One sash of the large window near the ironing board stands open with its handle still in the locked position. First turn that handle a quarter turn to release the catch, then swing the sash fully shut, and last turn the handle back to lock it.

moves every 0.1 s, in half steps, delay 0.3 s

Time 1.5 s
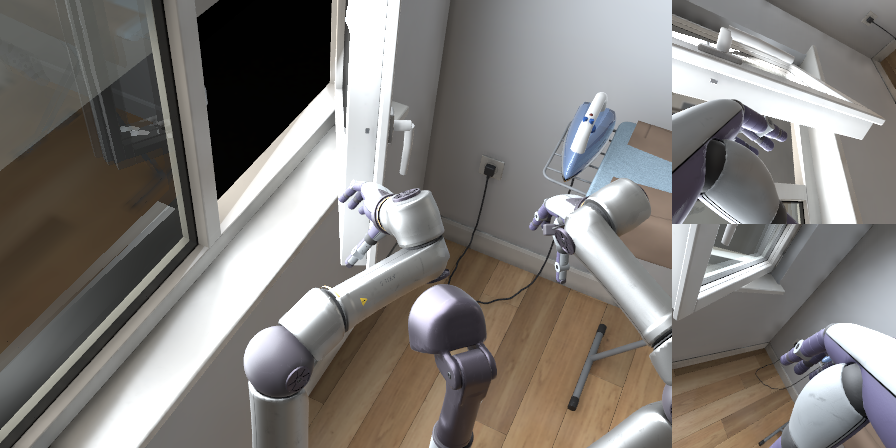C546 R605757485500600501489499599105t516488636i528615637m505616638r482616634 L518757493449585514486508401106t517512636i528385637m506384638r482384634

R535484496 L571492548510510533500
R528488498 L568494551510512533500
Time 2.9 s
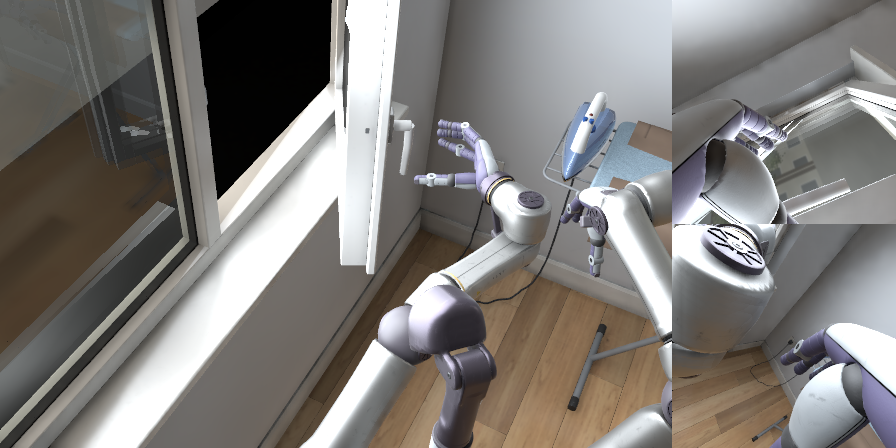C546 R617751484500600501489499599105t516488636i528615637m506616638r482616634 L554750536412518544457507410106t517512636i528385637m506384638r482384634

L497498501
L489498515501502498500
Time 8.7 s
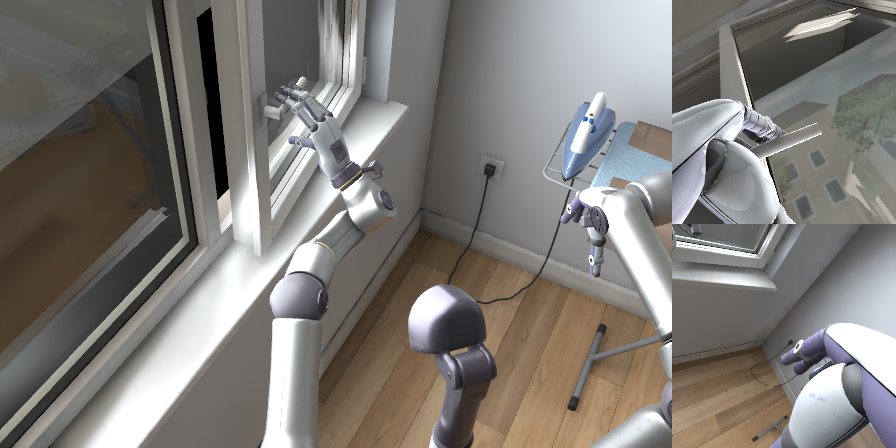C546 R617751484500600501489499599105t516488636i528615637m506616638r482616634 L484746563423504563504600498106t517512636i528385637m505384638r482384634

L467510517
L476510515
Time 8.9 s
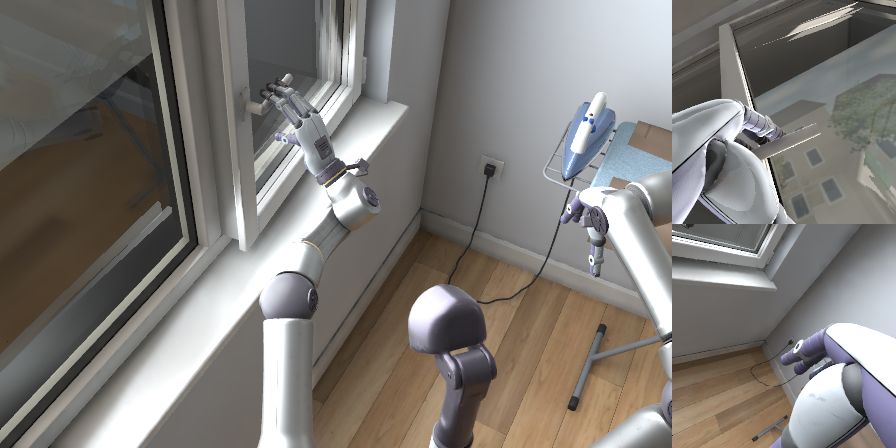C546 R617751484500600501489499599105t516488636i528615637m506616638r482616634 L477746565424505565505600498106t517512636i528385637m505384638r482384634

L481510513496502499500
L481510513496504499500
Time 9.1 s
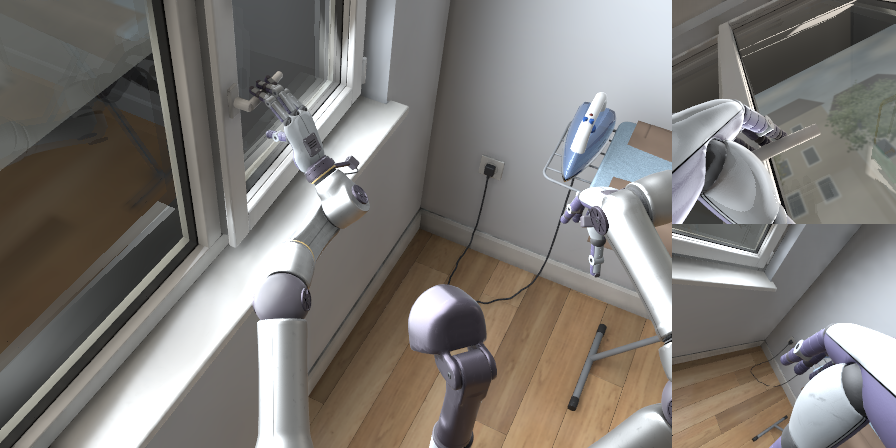C546 R617751484500600501489499599105t516488636i528615637m506616638r482616634 L474746567425505566505600498106t517512636i528386637m506384638r482384634

L481510513
L484510512
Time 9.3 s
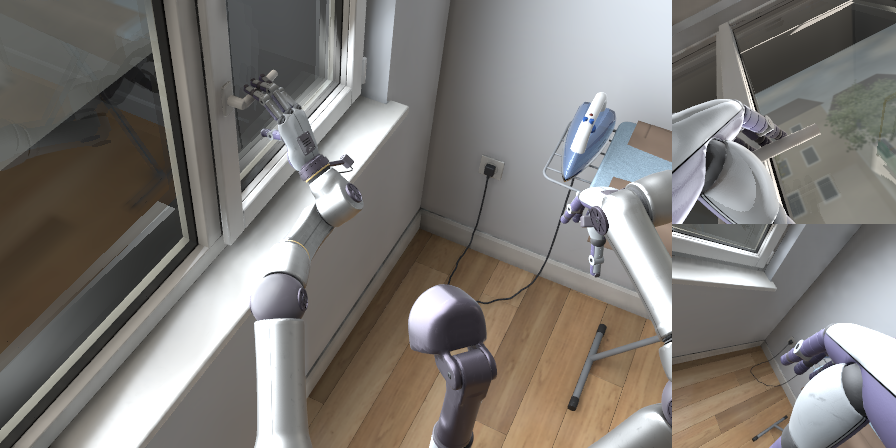C546 R617751484500600501489499599105t516488636i528615637m505616638r482616634 L471746568426506567505600498106t517512636i528386637m505384638r482384634

L484510510
Li499510503
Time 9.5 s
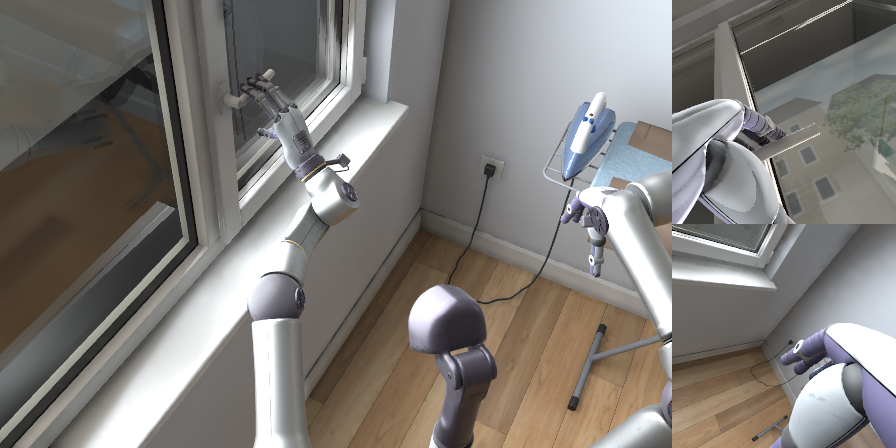C546 R617751484500600501489499599105t516488636i528615637m506616638r482616634 L469746569427506568506600497106t517513636i528386637m505384638r482384634

L492512506496500499500
hold
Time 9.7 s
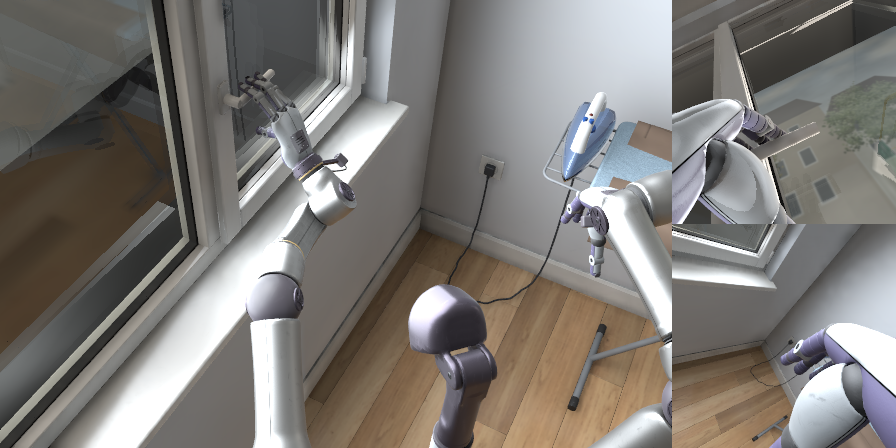C546 R617751484500600501489499599105t516488636i528615637m506616638r482616634 L468746569427505568505600497106t517513636i528385637m506384638r482384634

L492512506494500498500
L488518505487496502500
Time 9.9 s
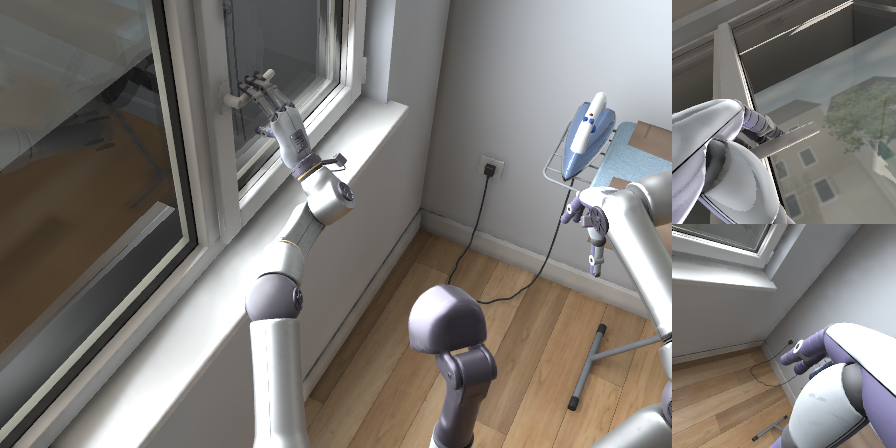C546 R617751484500600501489499599105t516488636i528615637m505616638r482616634 L468746570427505568505600497106t517513636i528385637m505384638r482384634

L485528501479492506500
L482536496472490510500
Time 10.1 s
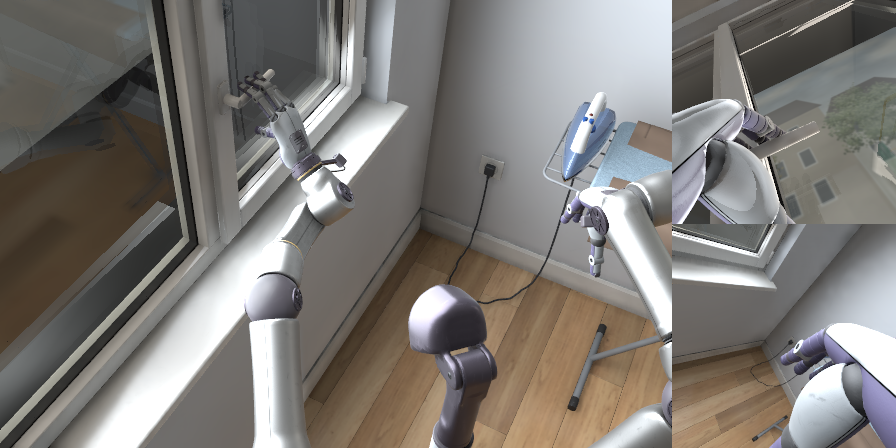C546 R617751484500600501489499599105t516488636i528615637m506616638r482616634 L468746570427505568504600497106t517513636i528385637m505384638r482384634

L479540493465488512500
L479542493462490513500i498519506
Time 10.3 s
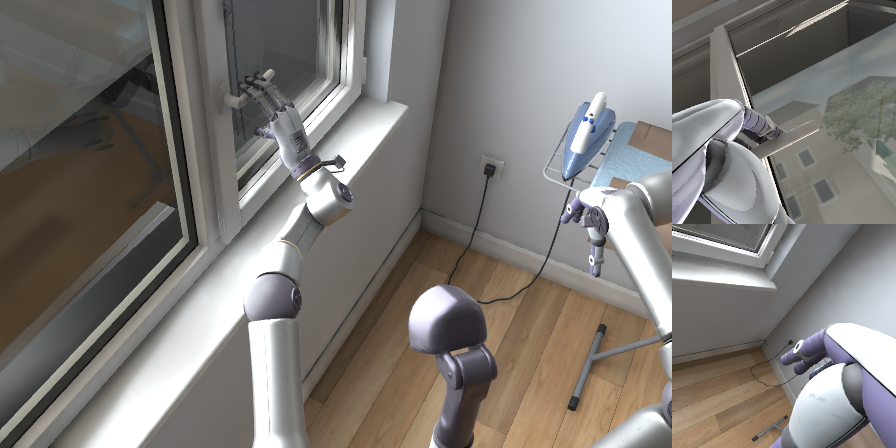C546 R617751484500600501489499599105t516488636i528615637m505616638r482616634 L467746569426506567502600493106t517513636i529383636m505384638r482384634

L478544491462492515500i498524507
L476540488463492517500i497526508m500503501r500501501
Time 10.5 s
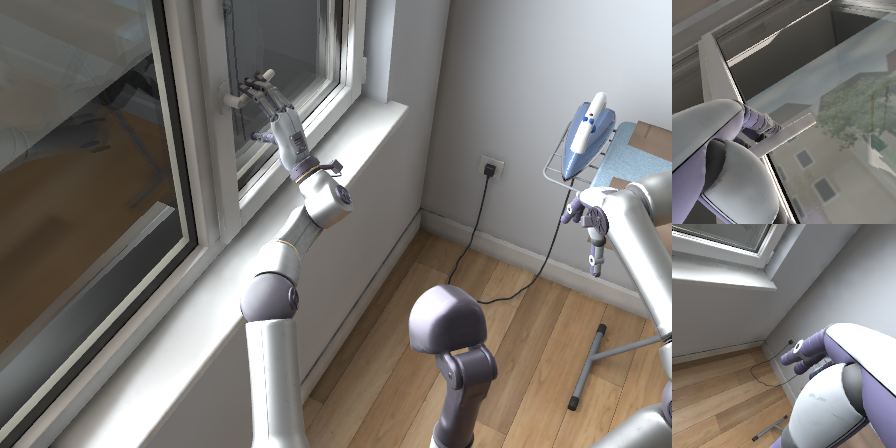C546 R617751484500600501489499599105t516488636i528615637m506616638r482616634 L466747567423508563498599485106t517513635i529376634m506383638r482383633

L477538486463492517500i497530509m500505501
L475536486463492516500m500506501
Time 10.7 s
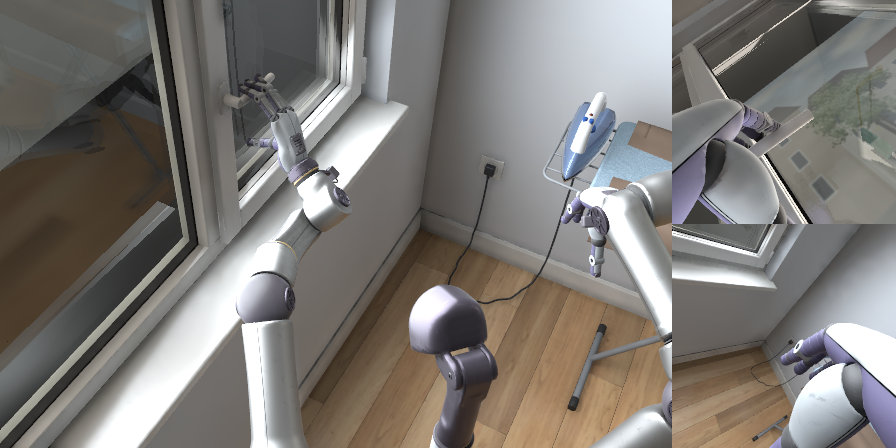C546 R617751484500600501489499599105t516488636i528615637m505616638r482616634 L465749566421510560492596473106t517513635i530374633m506381637r482383633

L474532483462492515500m500507501r500503501
L473530481463492517500m500508501r500504501
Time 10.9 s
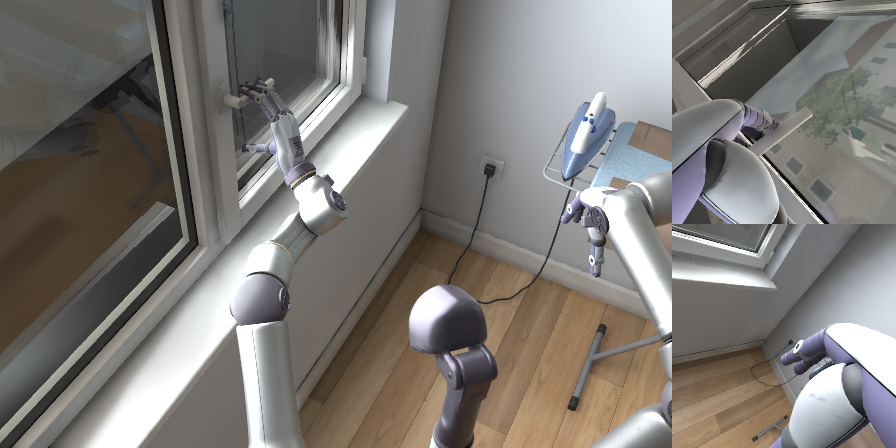C546 R617751484500600501489499599105t516488636i528615637m505616638r482616634 L464750564418511557486592462106t517513635i530373632m506380637r482382633

L473528481463494517500m500508501
L471524480463494517500m500509501
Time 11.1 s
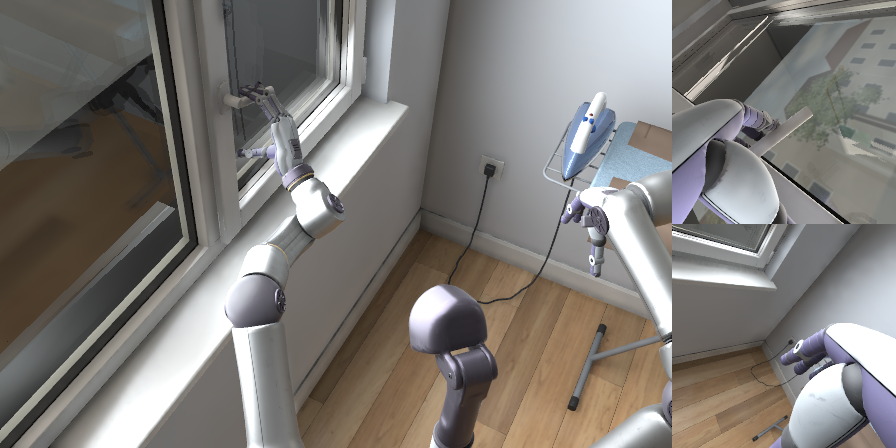C546 R617751484500600501489499599105t516488636i528615637m506616638r482616634 L464751562417511555482587455106t517513635i530373632m505380637r482382634

L471522478465492518500m500509501r500504501
L469520478465492518500m500509501
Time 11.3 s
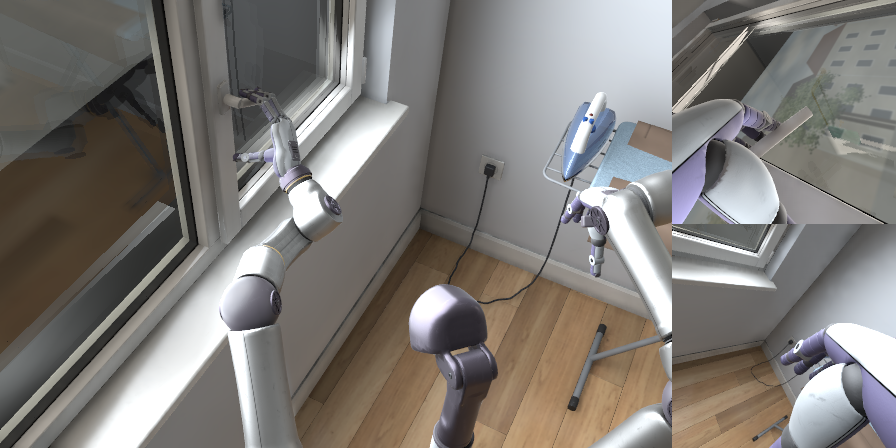C546 R617751484500600501489499599105t516488636i528615637m506616638r482616634 L462752559415512551475578442106t517513635i530374632m506381637r482383634

L469516478465492518500m500510501
L470512476464494520500
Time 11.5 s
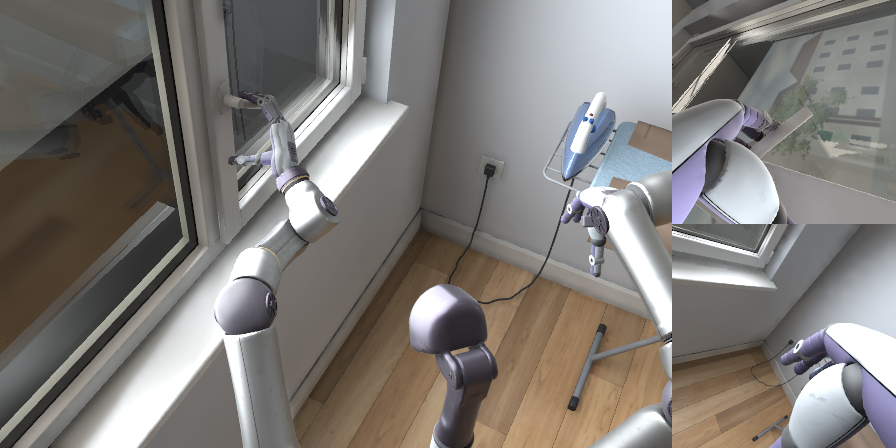C546 R617751484500600501489499599105t516488636i528615637m506616638r482616634 L461752557414511549471568433106t517513635i530374633m506382637r482383634

L470510476466494521500i497529508
L470508476466492521500i497528508m500510501
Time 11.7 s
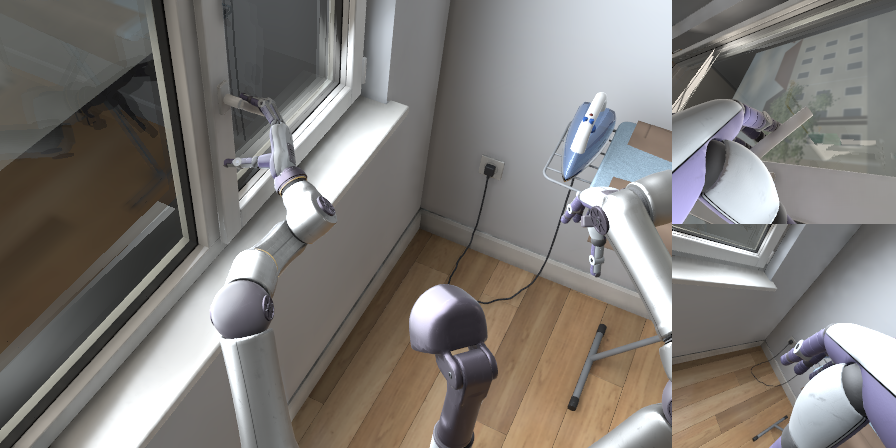C546 R617751484500600501489499599105t516488636i528615637m506616638r482616634 L460752555412510547467558426106t517513635i530374633m506382637r482383634

L470504476466492521500
L468502475466494521500m500510501r500503500
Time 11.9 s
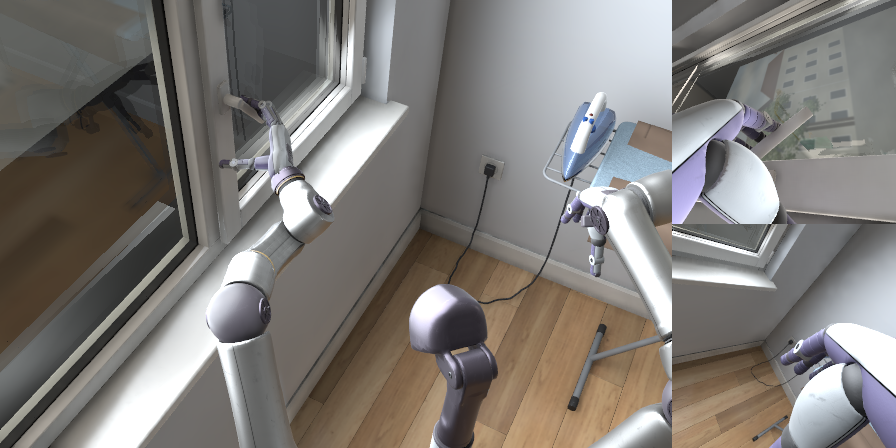C546 R617751484500600501489499599105t516488636i528615637m505616638r482616634 L459752553412509546463546419106t517512635i530375633m506382637r482384634

L468500475467494523500i497525507
L468498475467494523500r500502500
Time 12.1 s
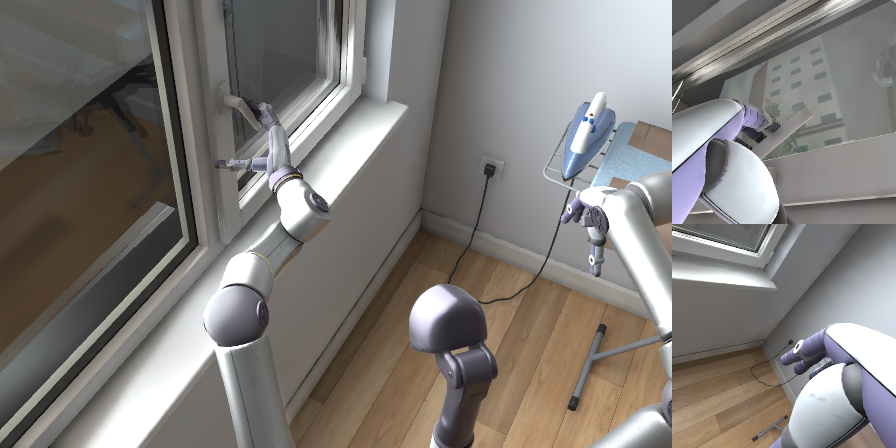C546 R617751484500600501489499599105t516488636i528615637m506616638r482616634 L458752551410507544461534415106t517512635i529376634m505383638r482384634

L470496476468496521500i498524507m500510501
L469494478472496521500r500501500
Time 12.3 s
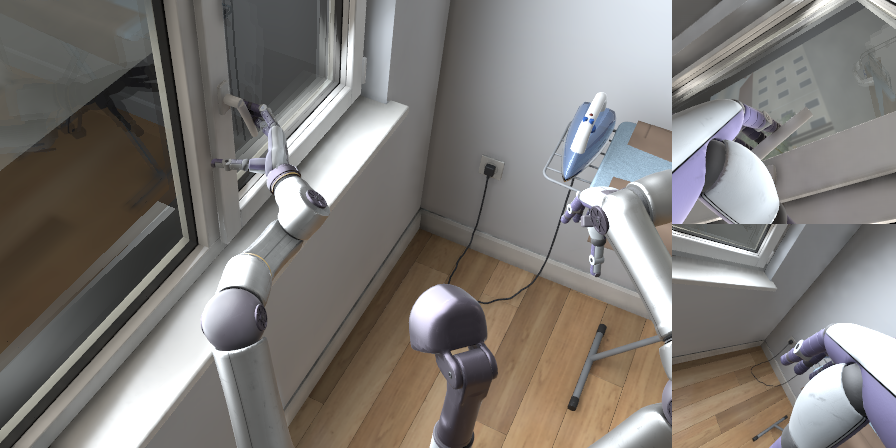C546 R617751484500600501489499599105t516488636i528615637m505616638r482616634 L457751549410506543459525412106t517512636i529376634m506384638r482385634

L473496481477494518500
L473498481486494510500
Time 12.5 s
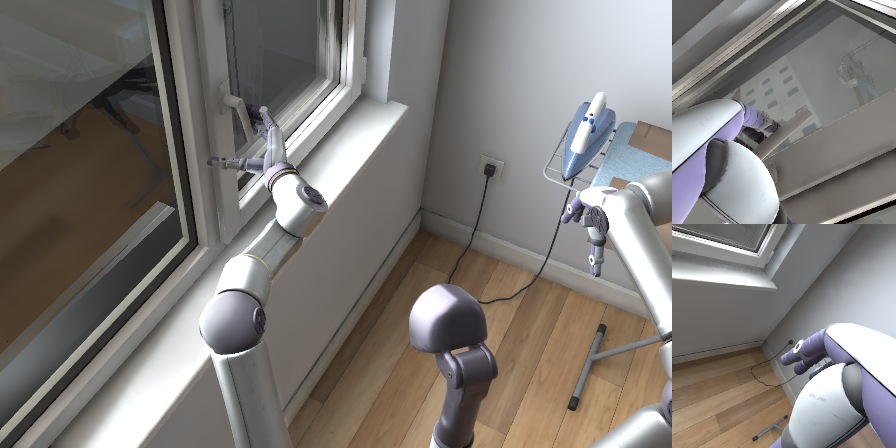C546 R617751484500600501489499599105t516488636i528615637m506616638r482616634 L456750547410503543457509410106t517512636i529377634m506384638r482385634

L473502481492494506500
L471502478r500500501
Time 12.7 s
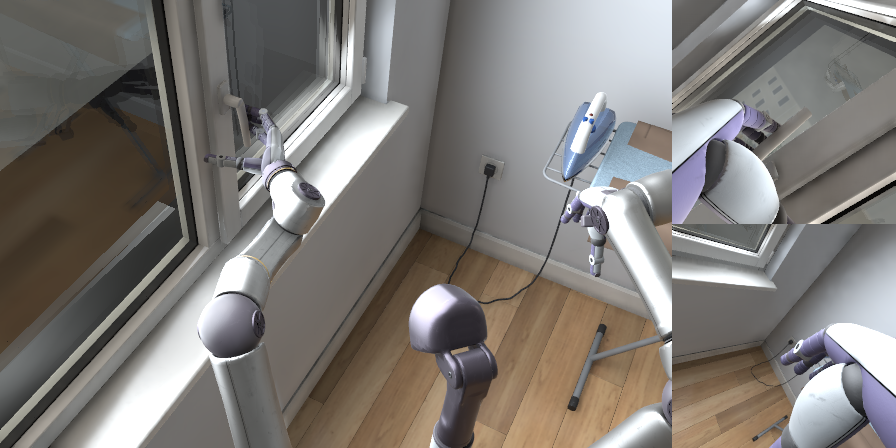C546 R617751484500600501489499599105t516488636i528615637m506616638r482616634 L455749546410500544456498410106t517512635i529377634m506384638r482385634

L471502478
L471500478497494503500r500503501
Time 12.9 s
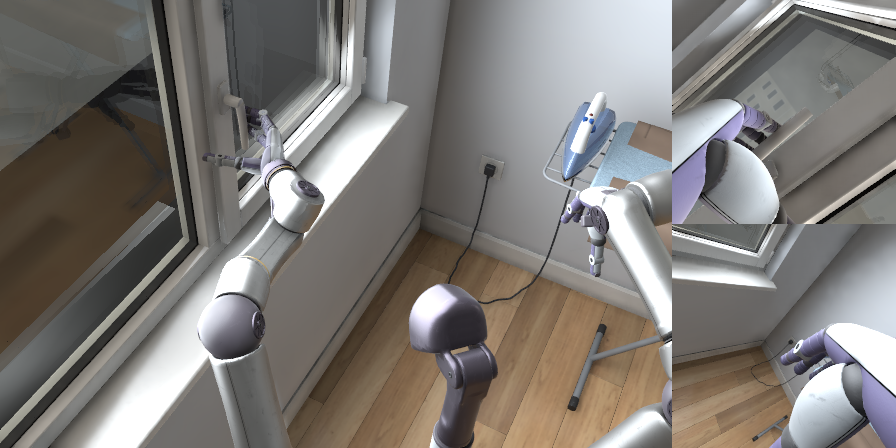C546 R617752484500600501489499599105t516488636i528615637m505616638r482616634 L455748545410500543457495410106t517512635i529377634m506384638r482385634

L473500481m500513502
L473500481497494503500m500514502r501506502
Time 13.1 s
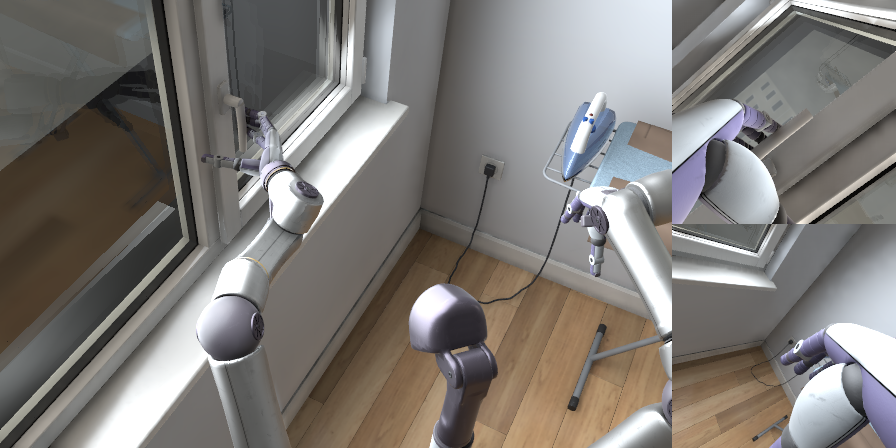C546 R617752484500600501489499599105t516488636i528615637m506616638r482616634 L454748544410500543457494410106t517512635i529377634m505382638r482382633

Lm500516502r501508502
Lm500517502
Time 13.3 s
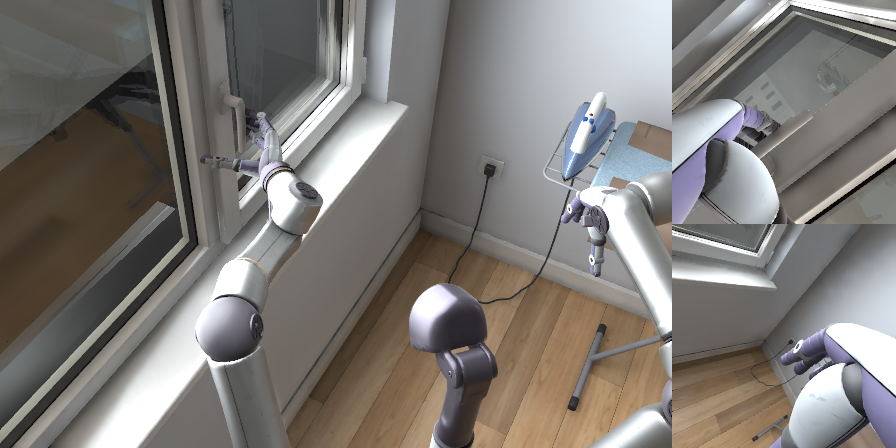C546 R617752484500600501489499599105t516488636i528615637m505616638r482616634 L454748543410500543457493410106t517513635i529375633m506380637r482380633

Lm500518502r501510503
Lm500519502r501511503
Lm500520502
Lm500521501r501512503
Lr501513503
Lm500522501r501514503
L480500496m500522501
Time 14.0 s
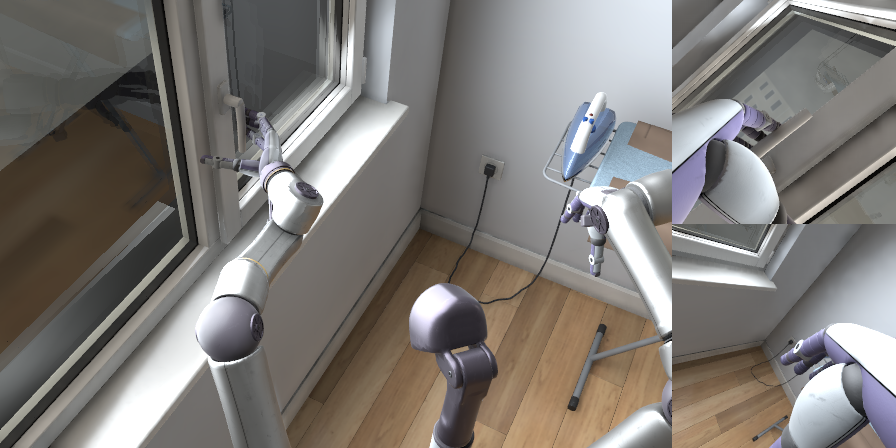C546 R617752484500600501489499599105t516488636i528615637m506616638r482616634 L454748543410500543457493410106t517513635i529375633m506380637r482380633

L493500515m500523501r501514503
L514500521499498504500r501512503
L541498517499500504500
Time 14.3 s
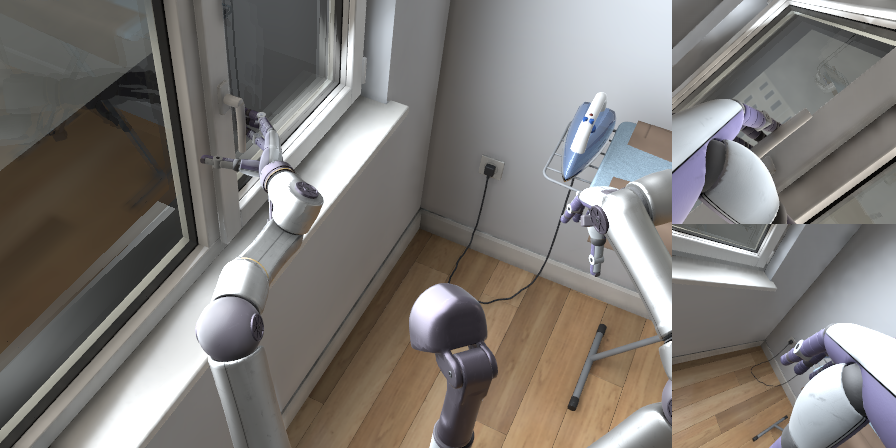C546 R617752484500600501489499599105t516488636i528615637m506616638r482616634 L454748543410500543457493410106t517513635i529376633m506381637r482381633

L565496500499504502500i499512502m500506500r500495499
R500500500 L584498481499508502500i500503501m500501500r499490498
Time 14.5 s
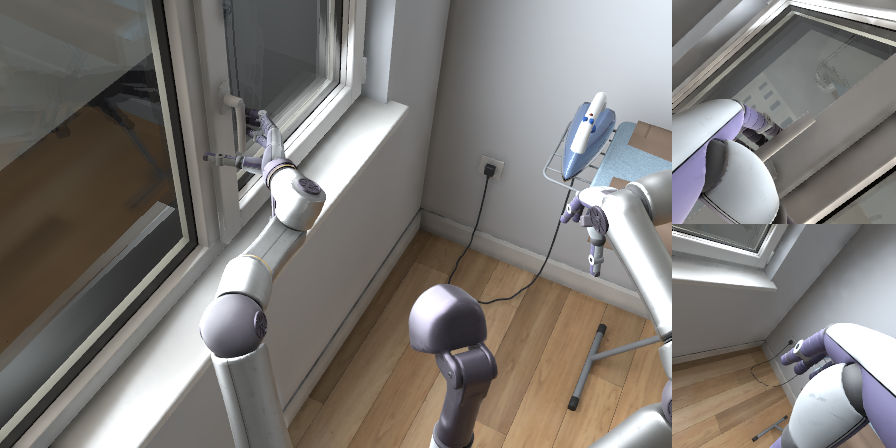C546 R617751484500600501489499599105t516488636i528615637m506616638r482616634 L455748546409500542458492410106t517513635i528386637m505393638r483391635

L586500467499508502500i501490498m500487500
L587500465499506502500i501486497m500484499r499494499
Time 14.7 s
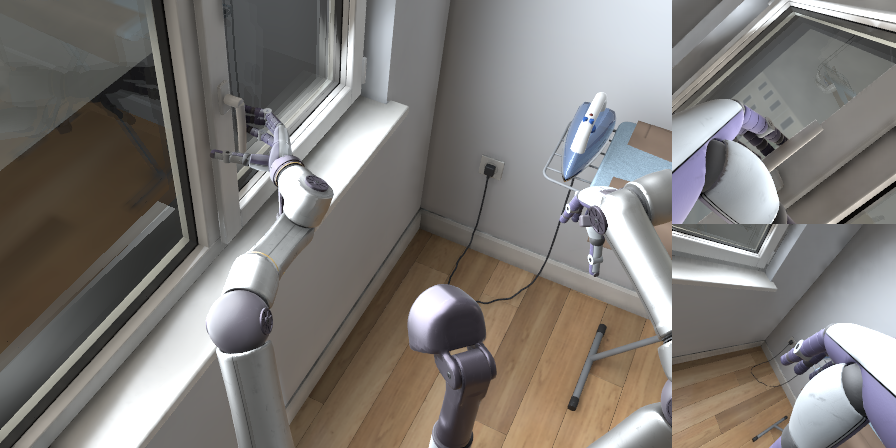C546 R617751484500600501489499599105t516488636i528615637m506616638r482616634 L460748547409499542458492410097t517512636i527398640m505401638r483395636

R500500500 L585498464498506499500i501488497m500486499r500498499
L581500463498506499500
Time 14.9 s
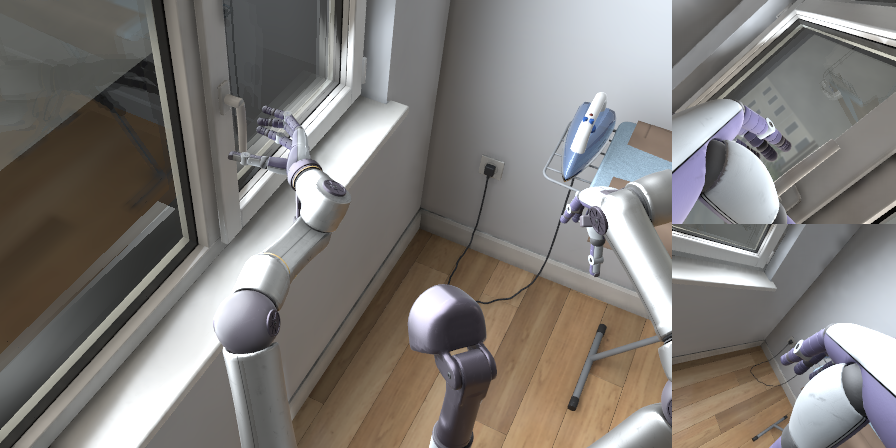C546 R617751484500600501489499599105t516488636i528615637m506616638r482616634 L469748545411499545455492411096t517512636i527400641m505401639r483388635

L570500466500506500500i500497499m500497500
R500500500 L552500475500504500500
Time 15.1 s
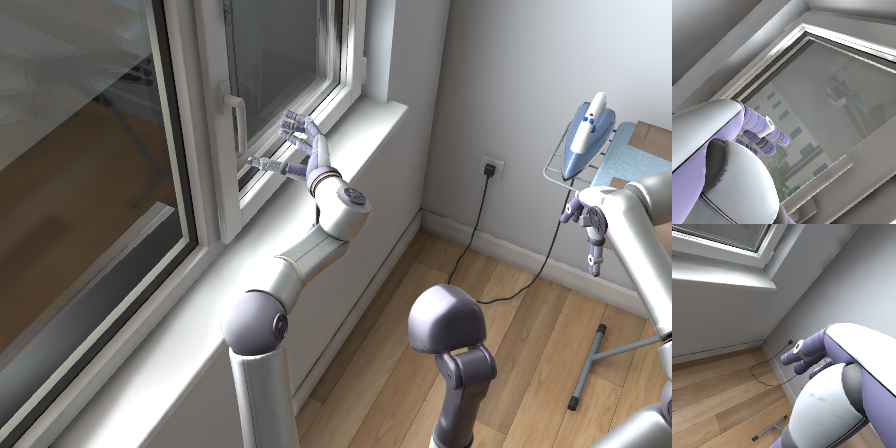C546 R617751484500600501489499599105t516488636i528615637m506616638r482616634 L479748541412499547453491412106t517513636i528389638m506389638r482385634

L530500486
L512500495500502500500
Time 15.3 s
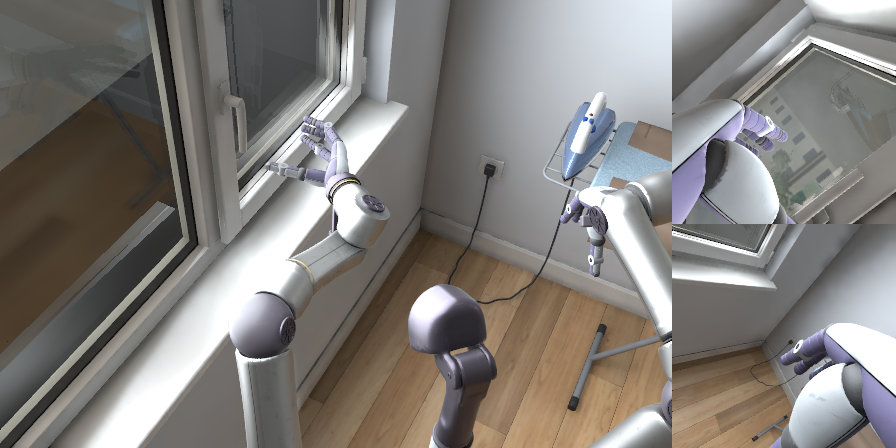C546 R617751484500600501489499599105t516488636i528615637m506616638r482616634 L486748538413499549451491413106t517513636i528386638m505386638r482384634

hold
hold
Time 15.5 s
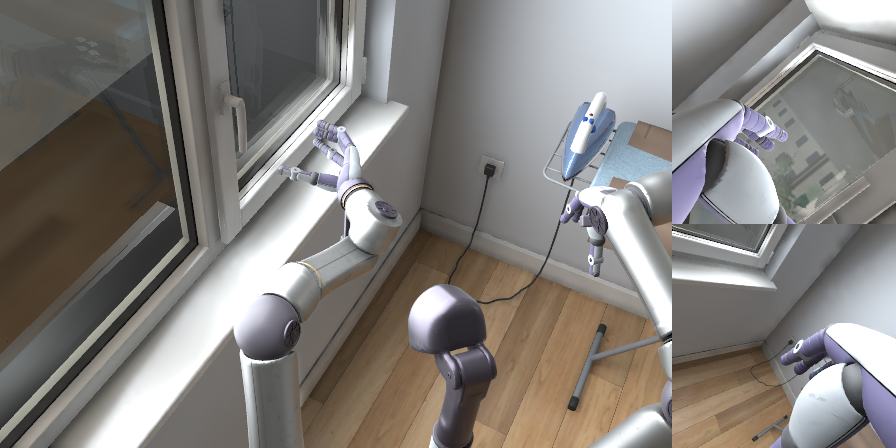C546 R617751484500600501489499599105t516488636i528615637m505616638r482616634 L492748535414499551449491414106t517513636i528385637m506384638r482384634

R502500501
hold
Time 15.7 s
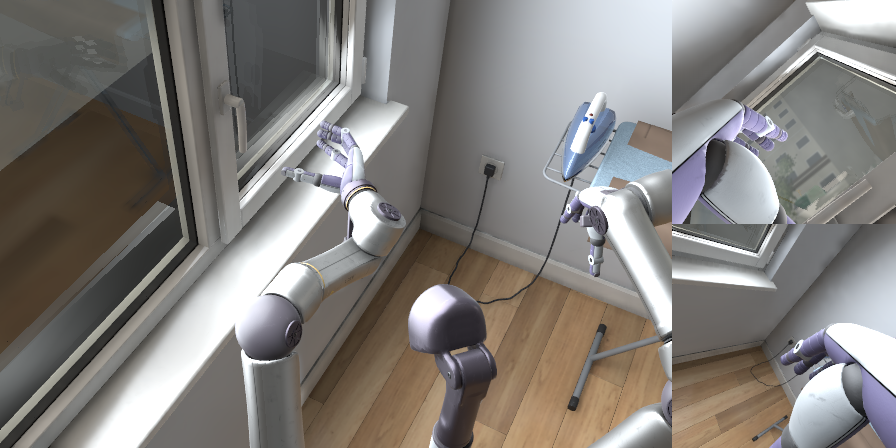C546 R617751484500600501489499599105t516488636i528615637m505616638r482616634 L493748534414499551449491415106t517513635i528385637m505384638r482384634

R500500500
hold
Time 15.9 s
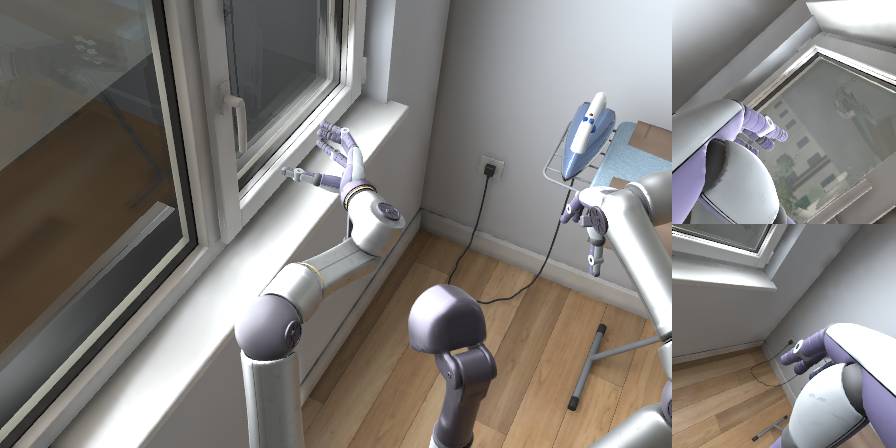C546 R617751484500600501489499599105t516488636i528615637m506616638r482616634 L493748534414499551449491415106t517513635i528385637m505384638r482384634

hold
hold
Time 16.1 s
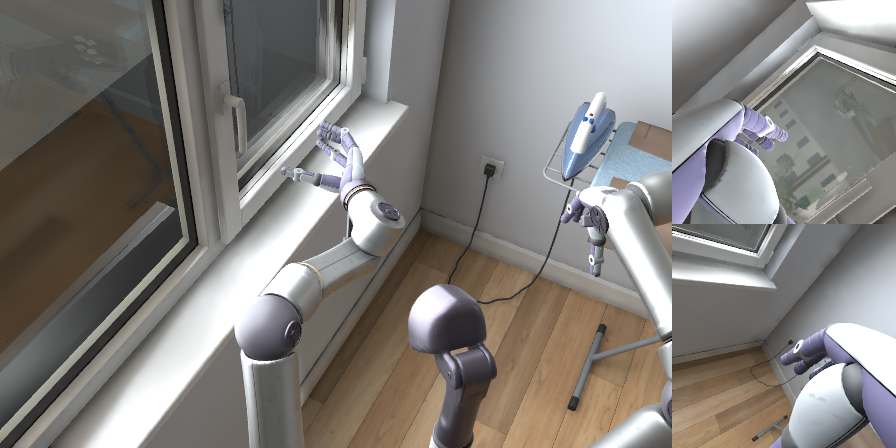C546 R617751484500600501489499599105t516488636i528615637m506616638r482616634 L493748534414499551449491415106t517513635i528385637m506384638r482384634

hold
hold
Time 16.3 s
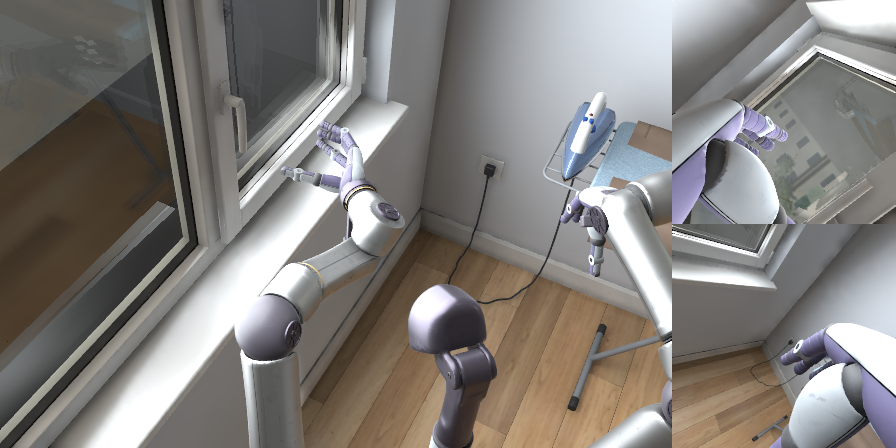C546 R617751484500600501489499599105t516488636i528615637m505616638r482616634 L493748534414499551449491415106t517513636i528385637m506384638r482384634

hold
hold
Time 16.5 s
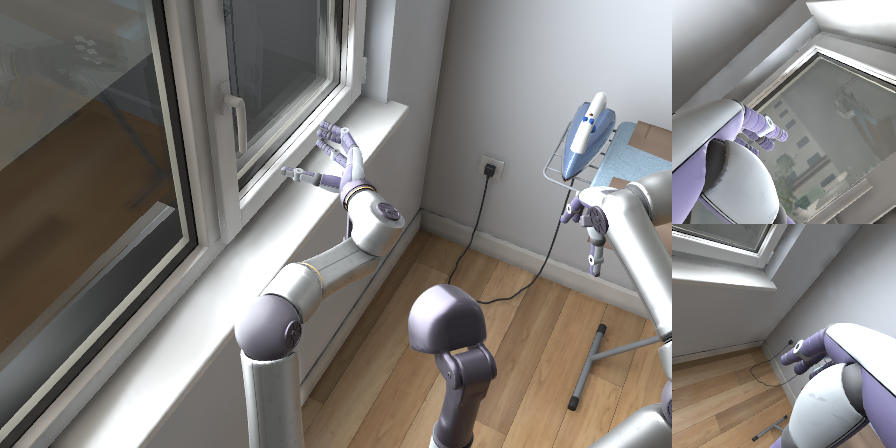C546 R617751484500600501489499599105t516488636i528615637m505616638r482616634 L493748534414499551449491415106t517513636i528385637m506384638r482384634

hold
hold
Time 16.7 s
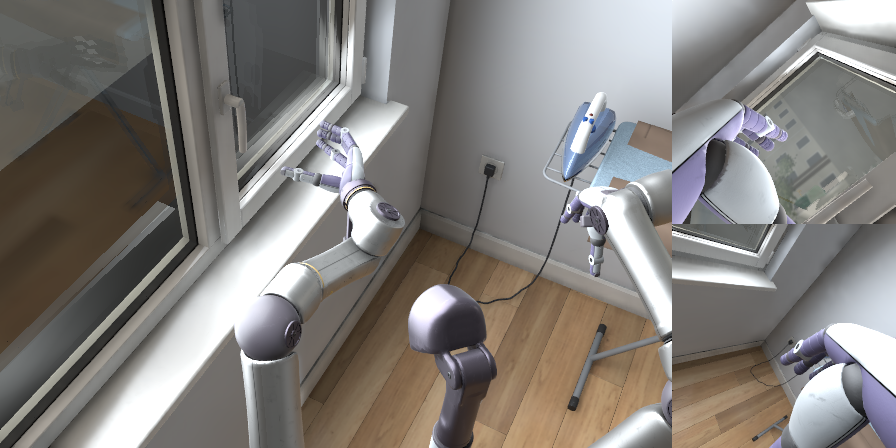C546 R617751484500600501489499599105t516488636i528615637m506616638r482616634 L493748534414499551449491415106t517513636i528385637m506384638r482384634

done
